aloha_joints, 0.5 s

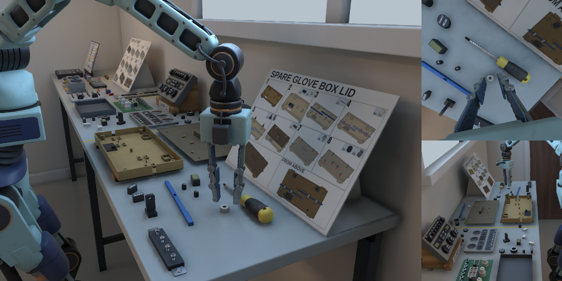R joints 61 57 20 71 -20 55 -86, 433 -473 48, 1 0 -100, 74 -67 1, 33. Torso joints 417. Base. Camera 87 -1110 422, 41 85 -33, 90 -44 -1
[1.064, 0.999, 0.349, 1.232, -0.349, 0.961, -1.505, 0.24, 0.417, 0.000, 0.000, 0.000]

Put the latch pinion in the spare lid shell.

[1.061, 1.030, 0.338, 1.245, -0.359, 0.923, -1.505, 0.24, 0.417, 0.000, 0.000, 0.000]
